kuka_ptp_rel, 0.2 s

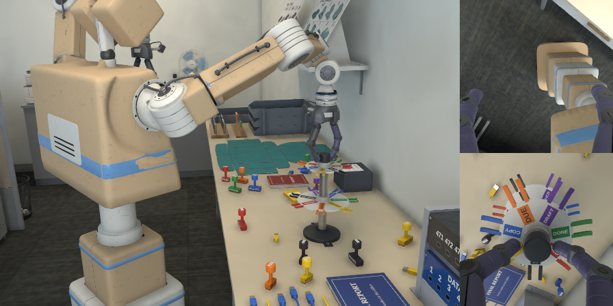R joints 122 25 -131 69 -75 35 138, 484 -336 251, 1 0 -100, 99 -16 1, 38, tips 0 -27 146, 0 27 147. L joints 164 33 -118 121 -76 59 -100, 265 249 412, 0 0 -100, 0 -100 0, 126, tips 0 75 146, 0 -74 147. Torso joints 491. Base. Camera -501 -1069 635, 62 72 -29, 75 -66 -3

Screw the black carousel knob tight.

R: PTP_REL {A1 1.40, A2 -0.91, A3 -3.61, A4 0.84, A5 3.26, A6 2.40, A7 -20.24}
R: GRIP(38.5)
